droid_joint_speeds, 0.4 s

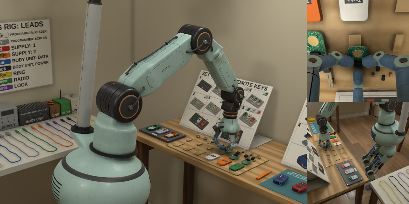R joints -14 49 87 -3 40 -61, 520 139 7, -4 -1 -100, 22 97 -2, 17, tips 0 -17 133, 14 9 133, -14 8 132. Torso joints 287. Base. Camera -509 -1327 770, 40 87 -30, 91 -41 2

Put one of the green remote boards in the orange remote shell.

[0.00, 0.00, 0.00, 0.00, 0.00, 0.00, 0.96, 0.000, 0.018, 0.000, -0.015, -0.009, 0.000, 0.014, -0.009, 0.000, 0.000, 0.000, 0.000, 0.000]
